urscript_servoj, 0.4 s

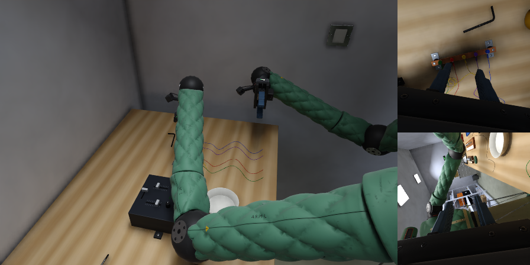R joints 36 13 -29 88 -63 107 -158, 695 15 234, -69 71 -14, 10 -10 -99, 41. L joints 45 27 -39 90 39 -102 -130, 888 214 111, 18 4 -98, 27 -96 1, 48. Torso joints 762. Camera 122 668 758, 67 -45 -59, -57 -82 -2
servoj([0.6341, 0.2353, -0.4991, 1.5312, -1.1021, 1.8611, -2.7644]) # right
rq_move(160) # right
servoj([0.7769, 0.4690, -0.6790, 1.5630, 0.6735, -1.7783, -2.2768]) # left
rq_move(145) # left
set_torso([0.762])

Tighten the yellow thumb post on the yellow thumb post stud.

servoj([0.6351, 0.2346, -0.4996, 1.5277, -1.1023, 1.8621, -2.7658]) # right
servoj([0.7289, 0.5384, -0.7102, 1.7779, 0.5086, -1.6853, -2.1867]) # left
rq_move(117) # left
